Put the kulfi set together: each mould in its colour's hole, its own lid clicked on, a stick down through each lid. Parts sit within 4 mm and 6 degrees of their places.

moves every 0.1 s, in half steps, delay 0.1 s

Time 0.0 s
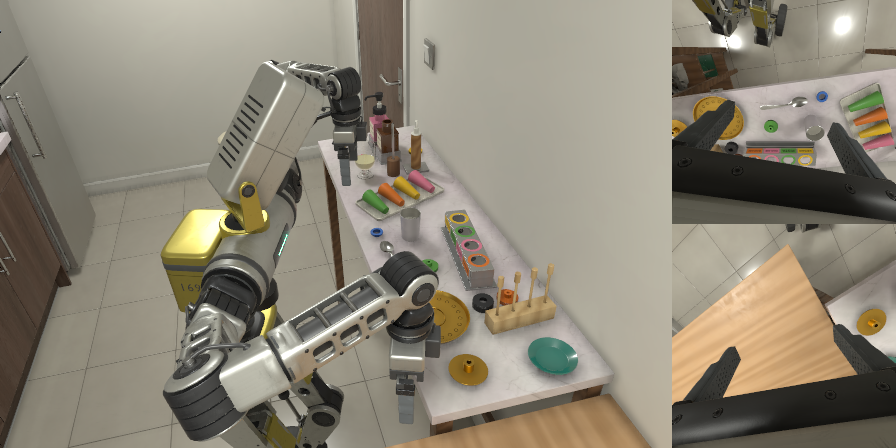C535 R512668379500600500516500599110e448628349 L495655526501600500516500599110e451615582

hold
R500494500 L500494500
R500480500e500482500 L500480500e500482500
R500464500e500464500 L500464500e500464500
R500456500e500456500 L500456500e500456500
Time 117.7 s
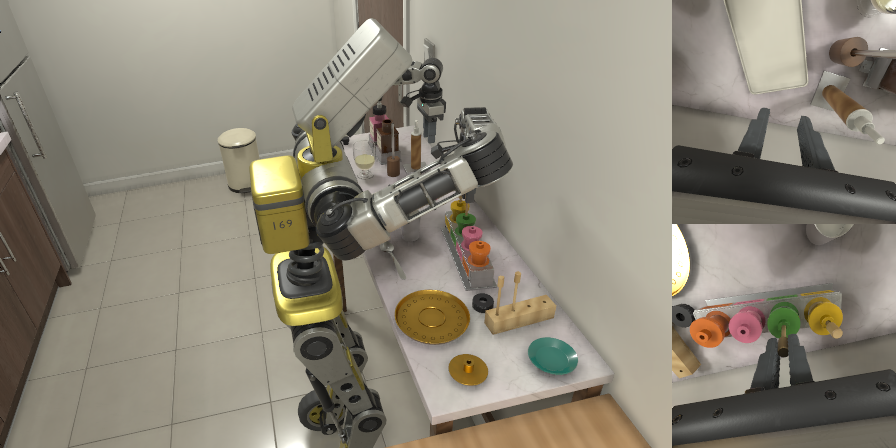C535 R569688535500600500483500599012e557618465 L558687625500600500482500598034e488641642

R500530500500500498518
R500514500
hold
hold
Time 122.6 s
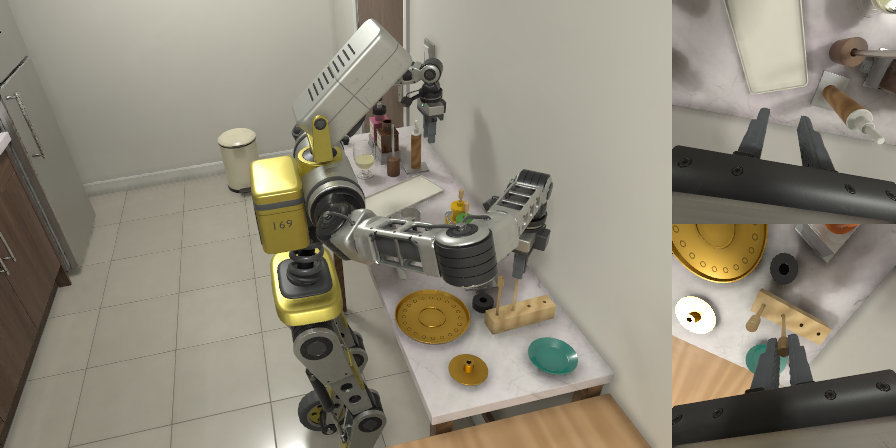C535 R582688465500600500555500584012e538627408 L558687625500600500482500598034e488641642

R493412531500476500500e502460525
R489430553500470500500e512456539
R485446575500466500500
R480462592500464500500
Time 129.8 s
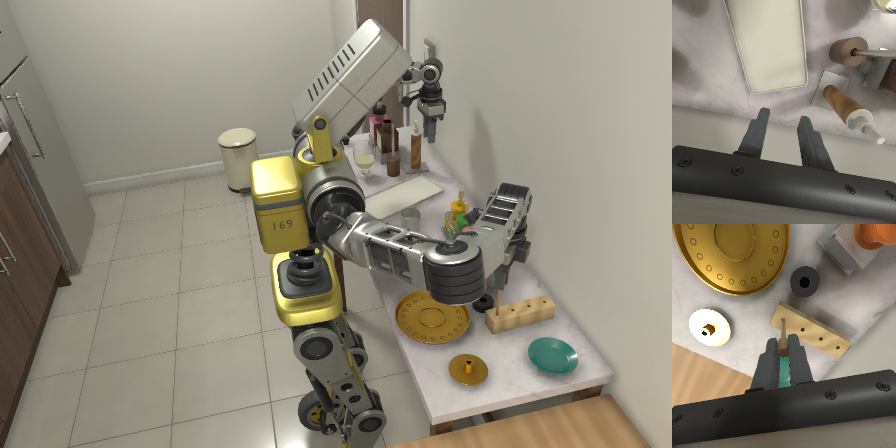C535 R572695462500600500555500583012e533631402 L558687625500600500482500598034e488641641

R500496500
R500480500
R500460500
R500442500
R499432506500498500500
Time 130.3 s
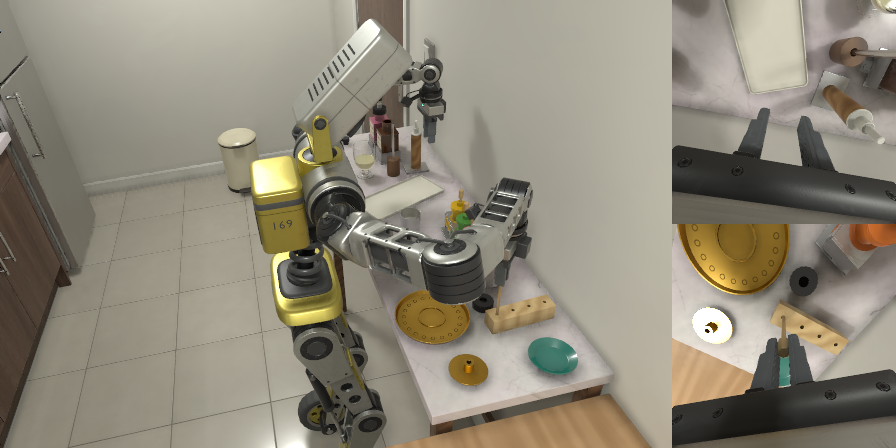C535 R572691462500600500555499583012e532630402 L558687625500600500482500598034e488641642

R499438528500488500500
R499448555498478500500
R499456577498472500500
R498462593500470500500
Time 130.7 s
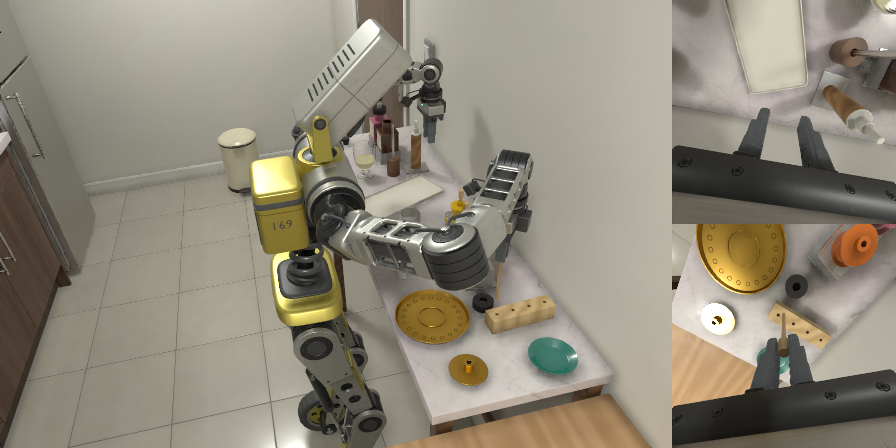C535 R572678468501600500548500588012e534624406 L558687625500600500482500598034e488641641

R497464599502468500500
R495464599502468500500e537460578
R496464593500470500500e531462579
R497466587500472500500e527472576
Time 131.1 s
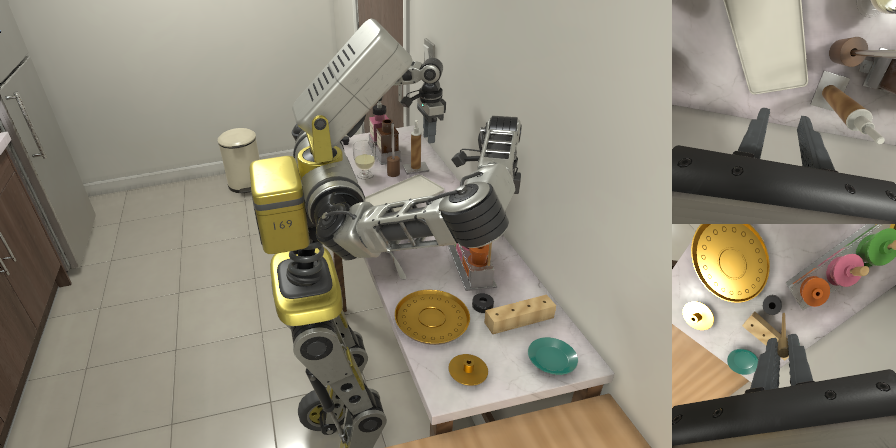C535 R571670489500600500527500596012e544616422 L558687625500600500482500598034e488641641

R498476567502478500500e520484558
R498484544502484500500
R499492520
R499498506500498500500
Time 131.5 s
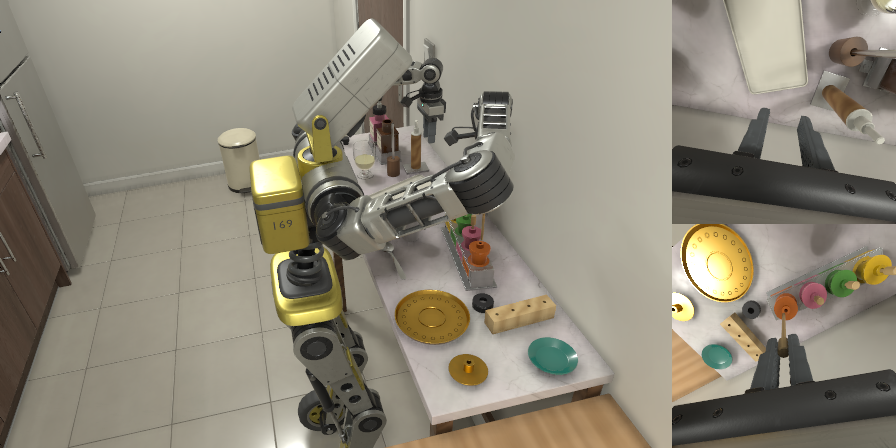C535 R570664504500600500510500600012e548611435 L558687625500600500482500598034e488641642

hold
hold
R500508498
R498518498
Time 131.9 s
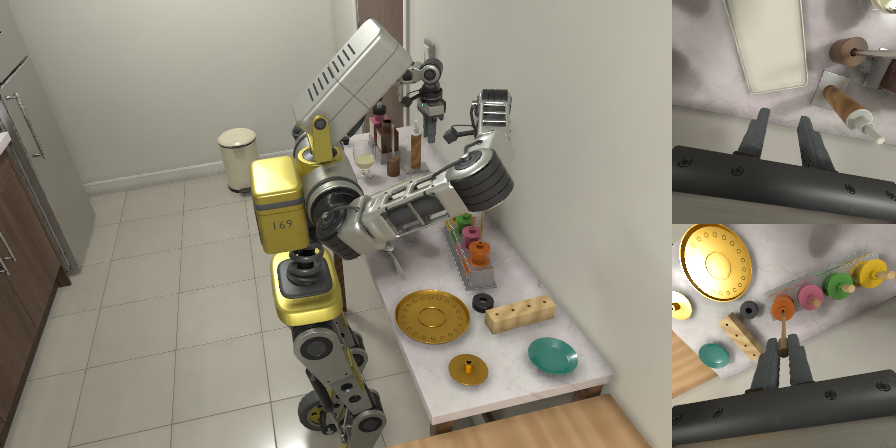C535 R570664504500600500509500600012e548611435 L558687625500600500482500598034e488641641

R498520498
R500518500
R500516500
R500516500
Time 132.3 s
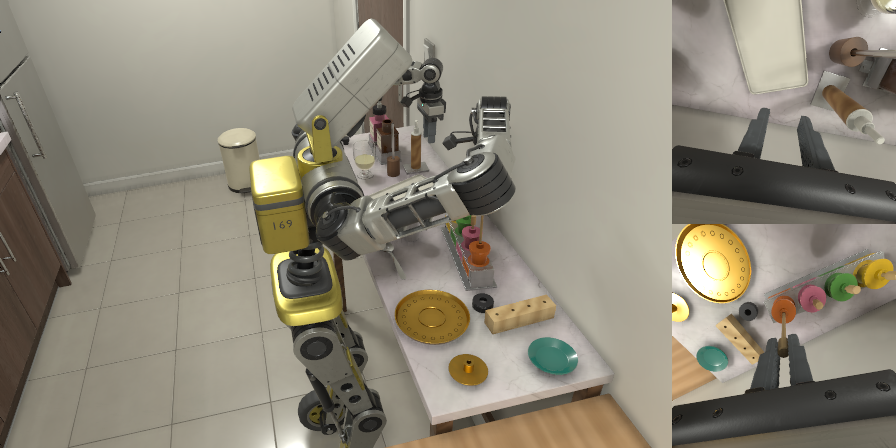C535 R570668504500600500509500600012e549612435 L558687625500600500482500598034e488641642

R500512500
hold
hold
hold
R502520500
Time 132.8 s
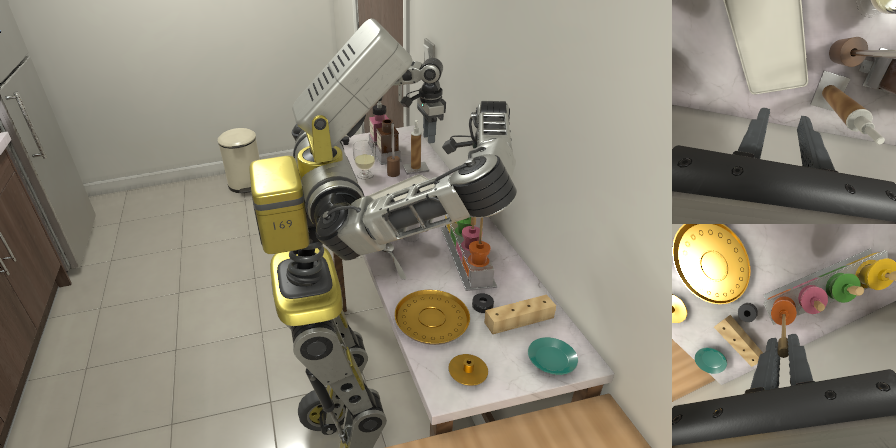C535 R570670504500600500509500600012e550613435 L558687625500600500482500598034e488641642

R502542500
R502566498e510520500
R502578498e514524500
R500576500e516526503
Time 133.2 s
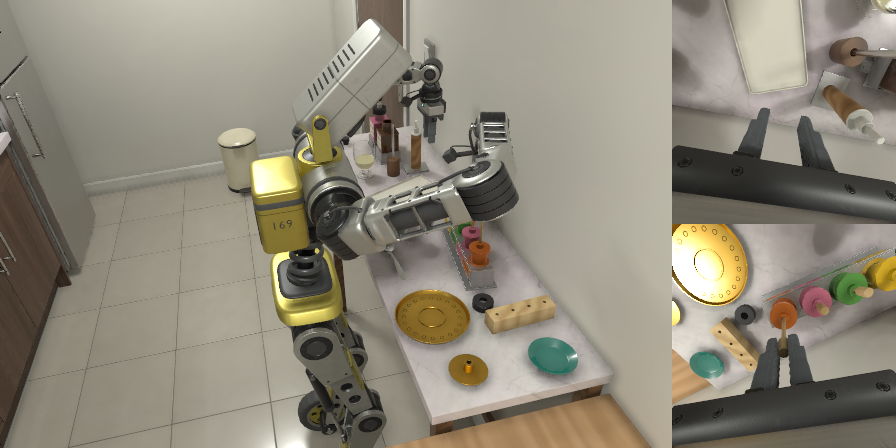C535 R571678504500600500509500600012e551616435 L558687625500600500482500598034e488641642

R500566500e513524504
R500548500
R500530500500500500518
hold
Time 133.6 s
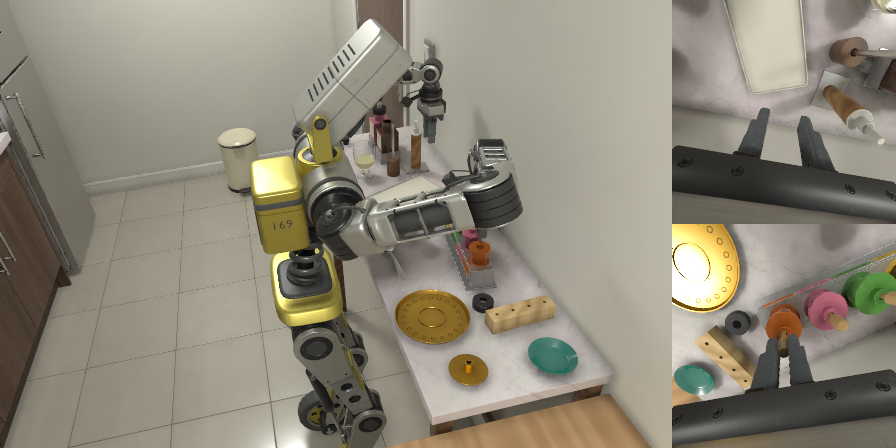C535 R571693504500600500509500600012e554622435 L558687625500600500482500598034e488641642

R500504500
hold
R500496500
R500480500
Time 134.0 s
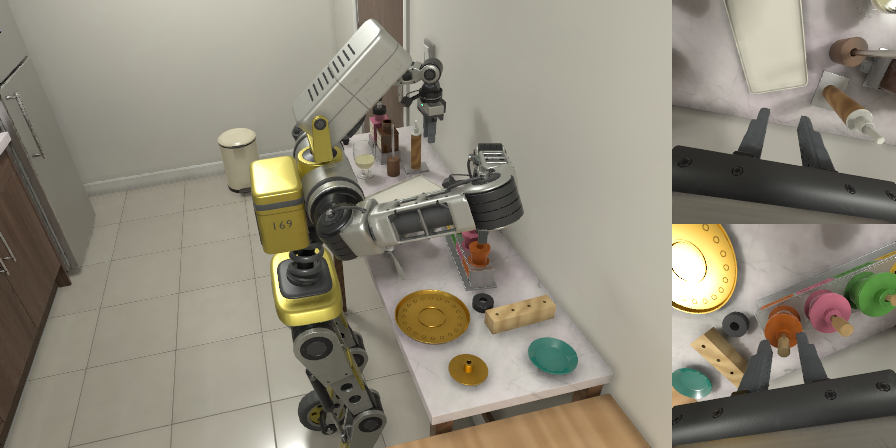C535 R571694504500600500509500600030e555622435 L558687625500600500482500598034e488641641

R498458500
R490434498
R476418496
R465414494e472460487
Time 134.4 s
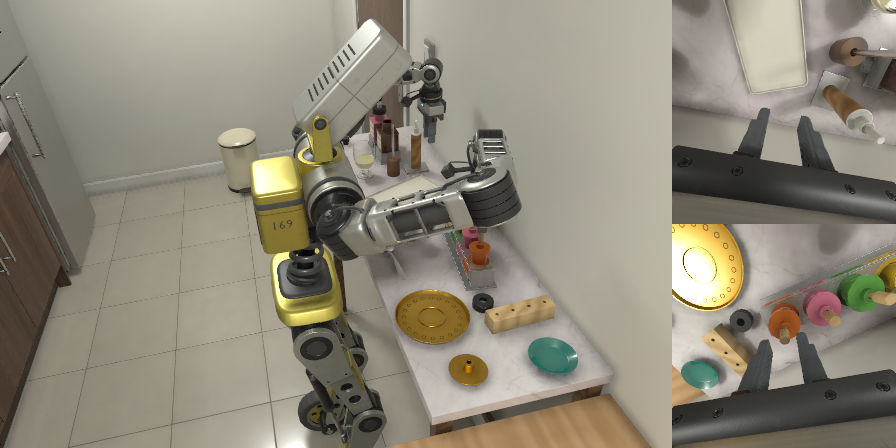C535 R569683504500600500509500600030e553619434 L558687625500600500482500598034e488641641

R461420493500500500540e470460487
R467438494
R476458496
R488480498
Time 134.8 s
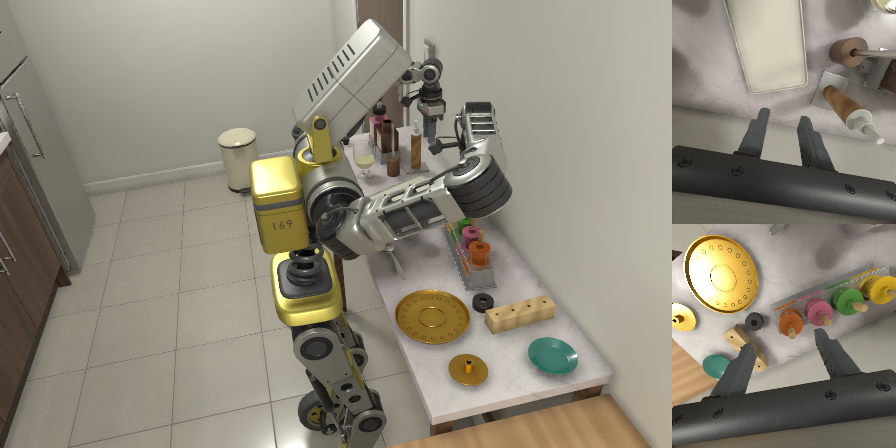C535 R562668502500600500509500600070e547611432 L558687625500600500482500598034e488641641

hold
hold
hold
hold
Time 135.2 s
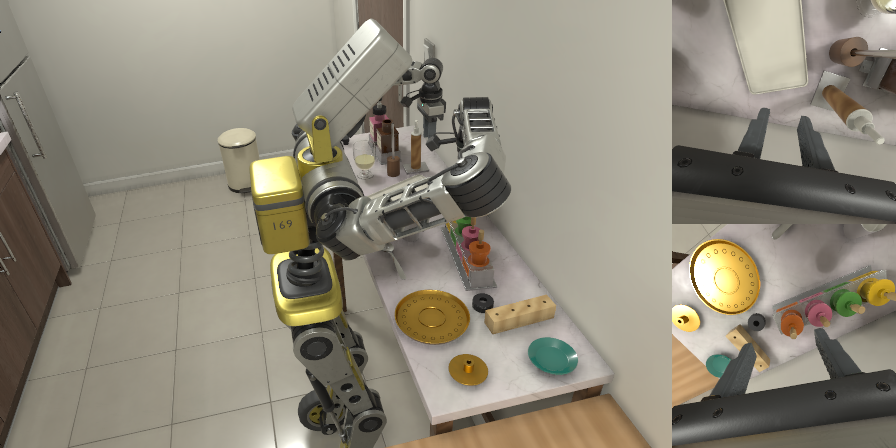C535 R561666502500600500509500600070e546611431 L558687625500600500482500598034e488641641

hold
hold
hold
hold
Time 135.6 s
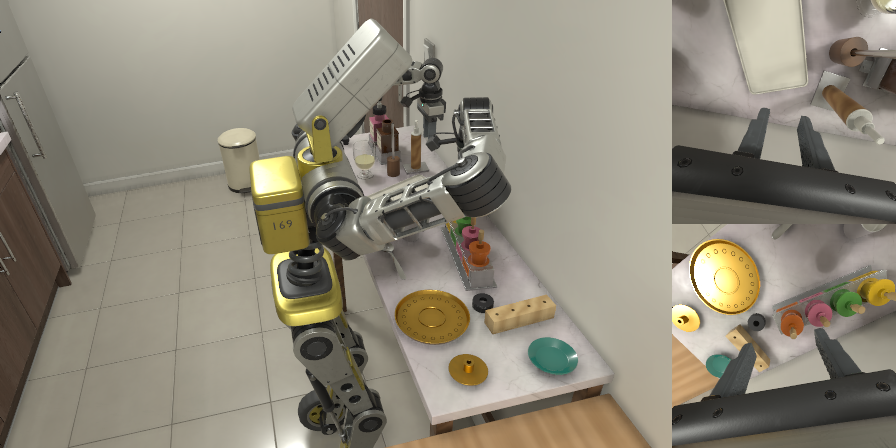C535 R561666502500600500509500600070e546611431 L558687625500600500482500598034e488641641

done
